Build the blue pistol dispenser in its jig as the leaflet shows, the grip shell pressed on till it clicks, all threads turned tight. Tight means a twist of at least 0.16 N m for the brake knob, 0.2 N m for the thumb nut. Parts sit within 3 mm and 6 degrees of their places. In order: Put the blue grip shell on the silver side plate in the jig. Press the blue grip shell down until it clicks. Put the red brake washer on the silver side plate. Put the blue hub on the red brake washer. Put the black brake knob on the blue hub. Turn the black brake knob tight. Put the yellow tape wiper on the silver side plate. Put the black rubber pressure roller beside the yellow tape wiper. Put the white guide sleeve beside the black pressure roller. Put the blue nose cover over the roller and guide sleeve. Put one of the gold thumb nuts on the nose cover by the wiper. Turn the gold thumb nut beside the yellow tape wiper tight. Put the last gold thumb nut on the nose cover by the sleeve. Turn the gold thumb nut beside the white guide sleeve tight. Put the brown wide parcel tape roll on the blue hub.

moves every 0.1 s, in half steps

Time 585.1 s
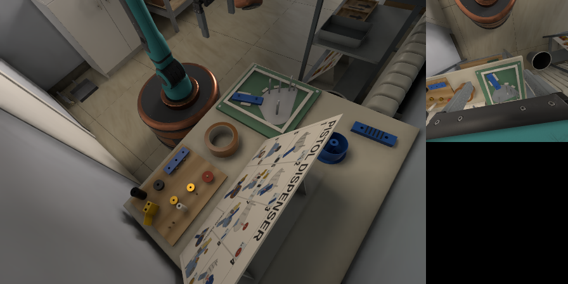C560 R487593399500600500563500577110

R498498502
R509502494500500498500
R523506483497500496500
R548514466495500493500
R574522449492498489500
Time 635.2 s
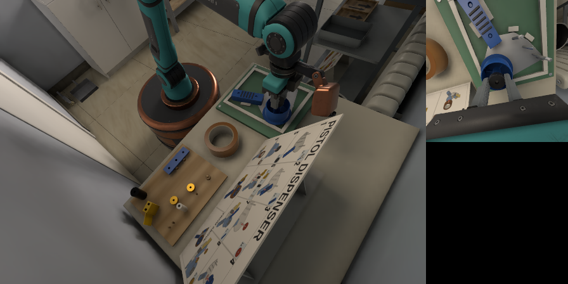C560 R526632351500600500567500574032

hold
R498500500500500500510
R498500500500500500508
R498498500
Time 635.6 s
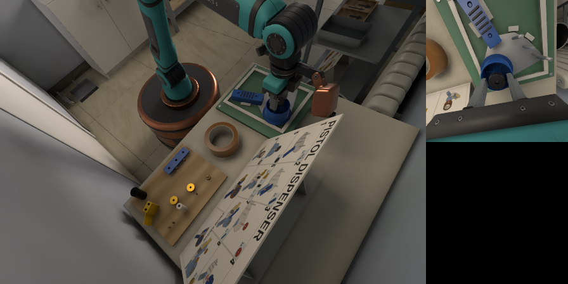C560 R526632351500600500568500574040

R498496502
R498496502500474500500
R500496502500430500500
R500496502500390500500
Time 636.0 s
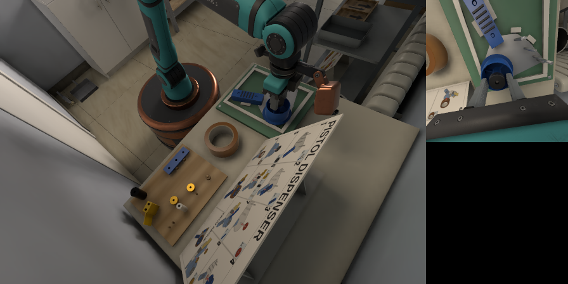C560 R526632351500600500558500581040

R500496502500366498500
R498496502500358498500
R498496502500354500500
R498498500500354500500
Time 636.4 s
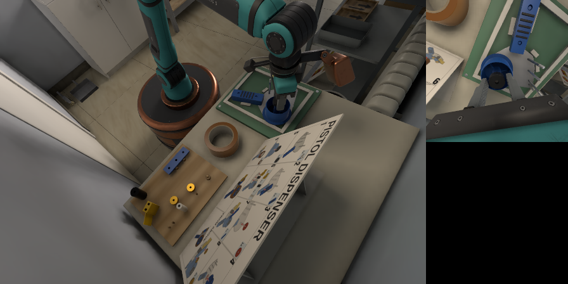C560 R526632351500600499485501599040

R498498500500354500500
R498498500502354500500
R498496502502354502500
R500496502500354502500
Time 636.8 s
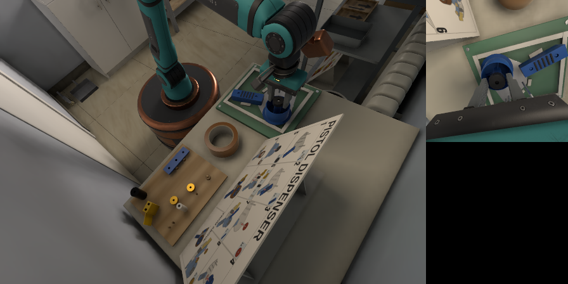C560 R526632351500600500417501556040

R500496502500354502500
R498496502500354500500
R498496502500354500500
R498498500500380500500
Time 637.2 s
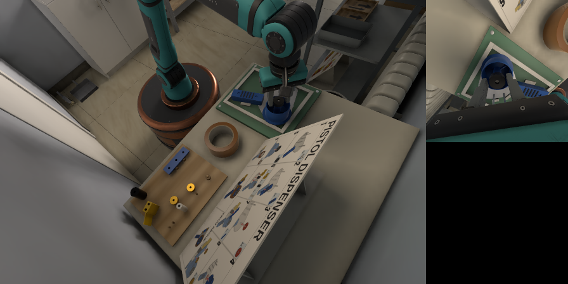C560 R526632351501600499403500477040

R498498500500424502500
hold
R500498502500490502500
R500498502500498500460
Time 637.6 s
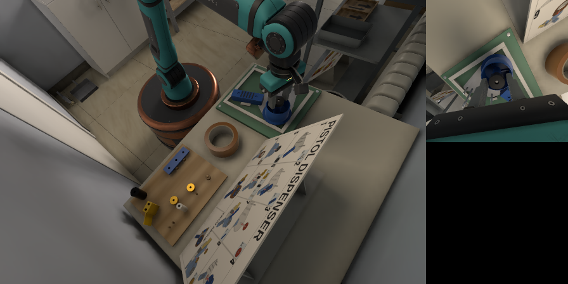C560 R526632351500600500416500446040

hold
hold
hold
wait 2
R498498502500546500500
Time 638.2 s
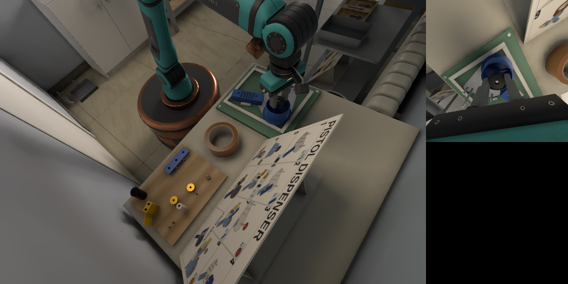C560 R526632351500600500415500447033

R498498502500592500500
R498498502500630500500
R498498502500640498500
R498498502500644498500
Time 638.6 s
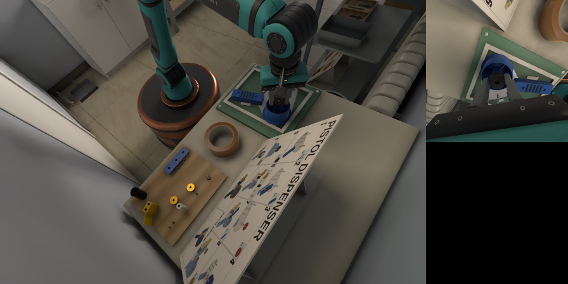C560 R526632351500600500401500512033

R498498502498644498500
R498498502498646500500
R498498502498646500500
R498498502498646498500
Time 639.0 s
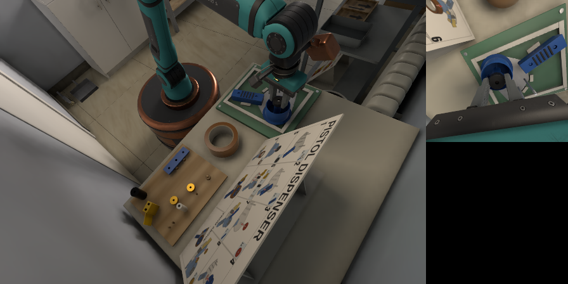C560 R526632351500600500441500581033

R498498502498646498500
R498498502498646500500
R500498502498646500500
R500498502498646500500
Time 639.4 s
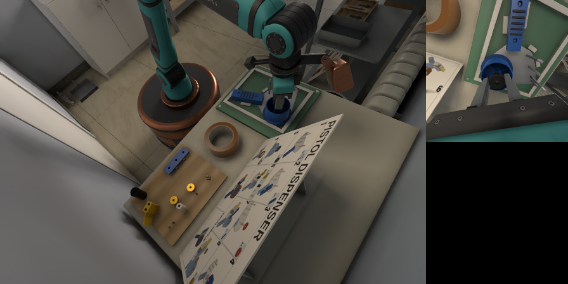C560 R526632352500600500519500598033

R498498502498638500500
R498498502498600500500
hold
hold
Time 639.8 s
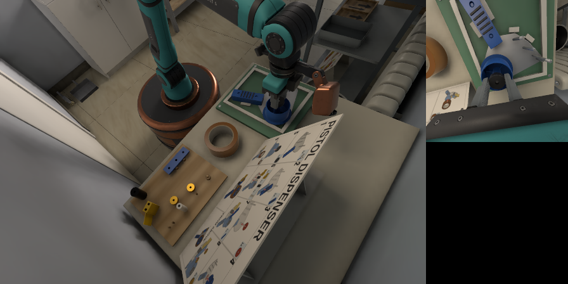C560 R526632352500600500566500575033

hold
hold
hold
R498498502498500500510
R498498500498500500508
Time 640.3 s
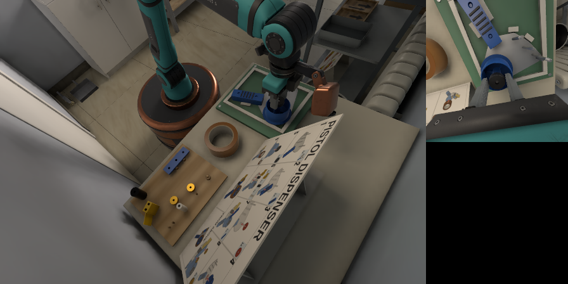C560 R526632352500600500567500574043

hold
hold
R500496502500476500500
R500496502500432500500
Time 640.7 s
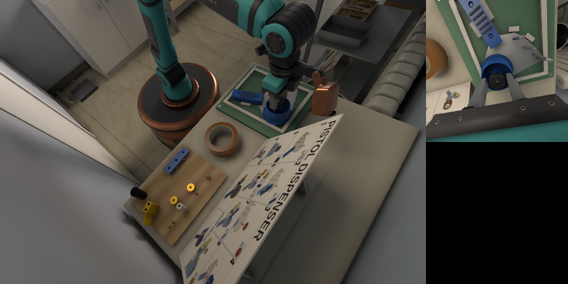C560 R526632351500600499565500576041

R500498502500392500500
R498498502500366500500
R498498502500358500500
R498496502500354500500
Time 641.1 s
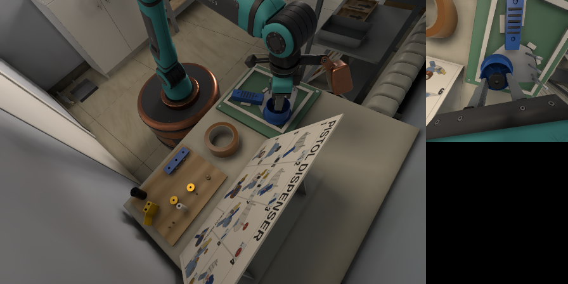C560 R526632352500600499505501600041

R498496500500354500500
R498498500500354502500
R498498500500356502500
R498498502502356502500
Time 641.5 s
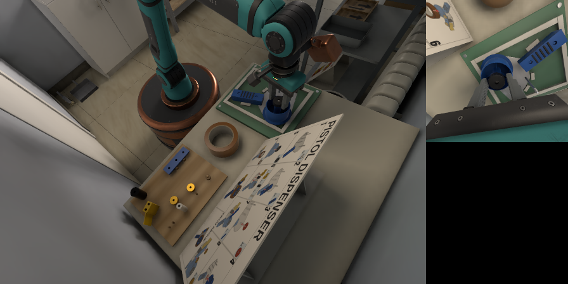C560 R526632352500600499430501572041

R500498502502356502500
R498498502502354500500
R500498500500354500500
R498496500500354500500
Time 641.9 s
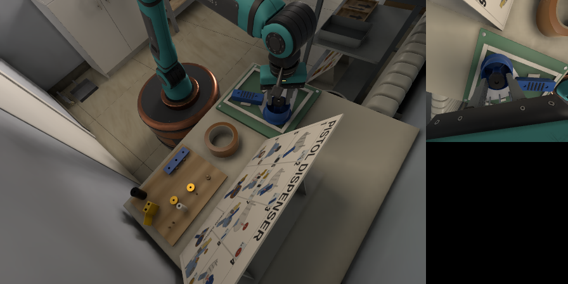C560 R526632352501600500400501498041

R498496502500380502500
R498498502500424502500
hold
R500498502
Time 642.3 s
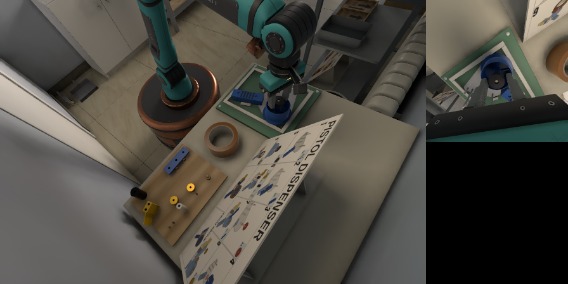C560 R526632352500600500415500448041

R500498502500498500460
hold
hold
hold
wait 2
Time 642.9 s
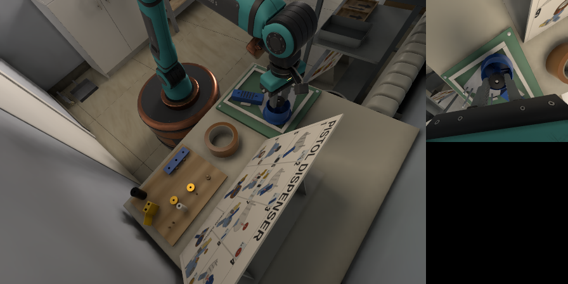C560 R526632352500600500415500447032

R498498500500546500500
R498498500500592500500
R498498500500628500500
R498498502500640500500
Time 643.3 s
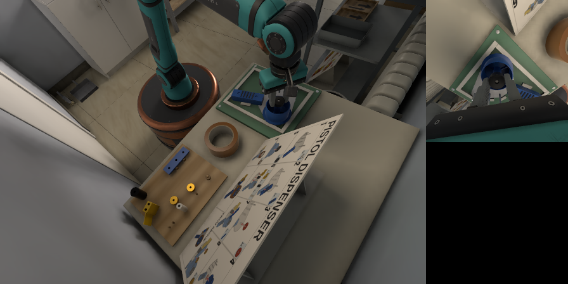C560 R526632352500600500402500483032

R498498502500644500500
R498498502498646500500
R498498502498646500500
R498498502498644500500
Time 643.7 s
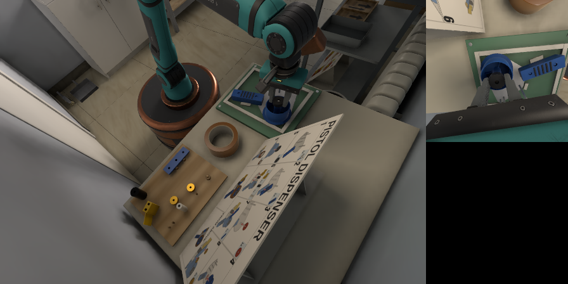C560 R526632352500600500420500560032

R498498502498644500500
R498498502498644500500
R498498502498646500500
R498498502498646500500
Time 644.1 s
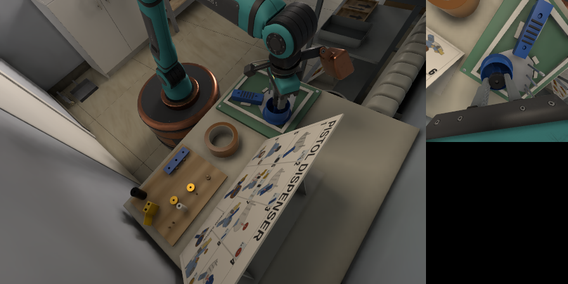C560 R526632351500600500488500599032

R498498502498646500500
R498498502498638500500
R498498502500600500500
hold
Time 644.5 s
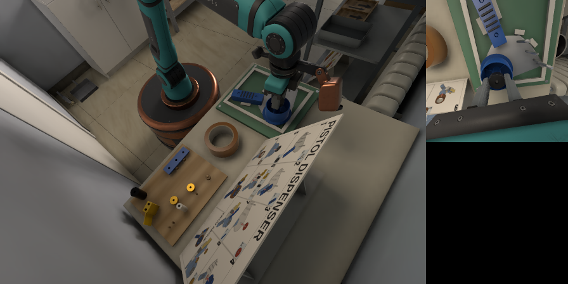C560 R526632351500600500560500580032

hold
hold
hold
hold
R498498502500502500510
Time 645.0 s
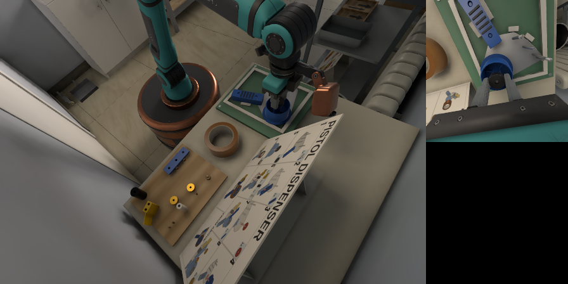C560 R526632351500600500567500574032

R498498502500502500508
hold
hold
R498496502500474500500
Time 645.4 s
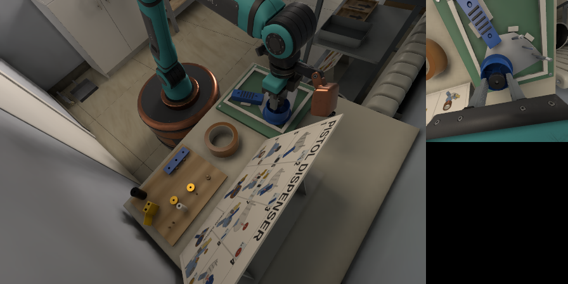C560 R526632352500600500567500574040

R498496502500432500500
R498496502500390500500
R498498500500366500500
R498498500500358500500
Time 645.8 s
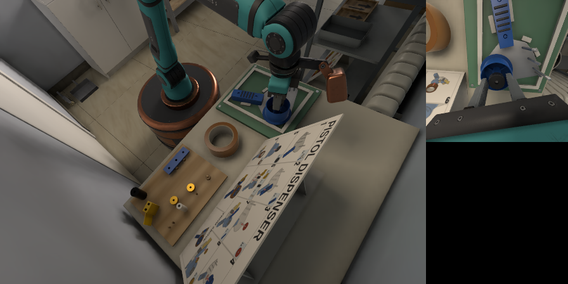C560 R526632352500600500525500597040

R498498500500356500500
R500498502500354500500
R500496502500354500500
R500498502500354500500
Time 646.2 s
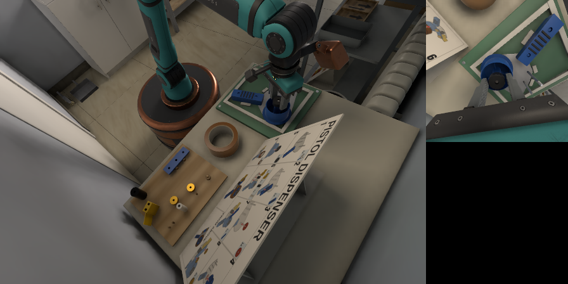C560 R526632352500600499447501585040

R498498500500356500500
R498498500500356500500
R498496500500356502500
R498496502500354502500
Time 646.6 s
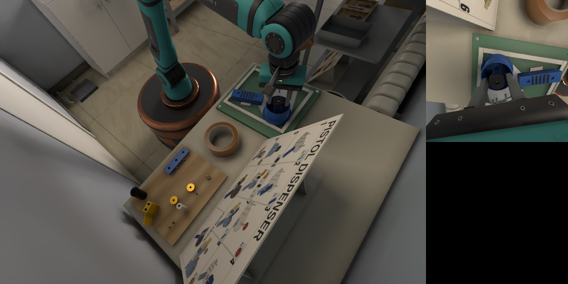C560 R526632351501600499402501519040

R500498502500354502500
R498498502500378502500
R498498502500422502500
hold
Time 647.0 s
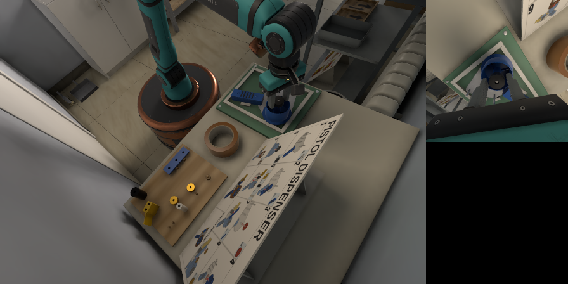C560 R526632352500600499413500451040

hold
R500498502500500500460
hold
hold
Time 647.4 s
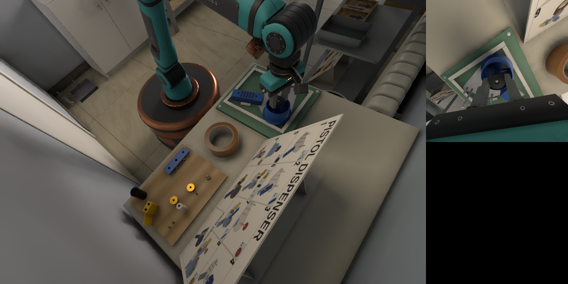C560 R526632352500600499415500447033

hold
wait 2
R498498500500546500500
R498498500500590500500
R498498500500628500500
